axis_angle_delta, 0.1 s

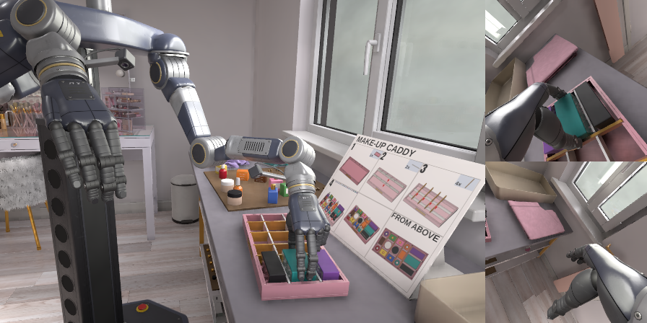R 401 -332 1013, 0 0 -100, 94 -34 0, 96, tips 15 -12 123, 21 106 124, 4 106 125, -13 107 122, -28 104 102. L 608 -28 789, 0 -2 -100, -55 84 -2, 85, tips 15 0 125, 24 -101 126, 7 -99 126, -10 -43 56, -22 -41 51. Base. Camera 762 -610 1143, -43 87 -24, 89 45 2

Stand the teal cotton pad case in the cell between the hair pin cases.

right position: 0.0 0.0 0.0; rotation: -0.99 0.14 -0.01 0.1
left position: 0.0 -0.1 -0.1; rotation: -0.69 -0.70 -0.17 0.1; gripper: 7.1; thumb: 0.1 -0.9 0.1; index: 0.0 0.5 0.1; middle: 0.0 0.4 0.1; ring: 0.0 0.0 0.0; little: 0.1 0.1 0.0
base: 0.0 0.0 0.0
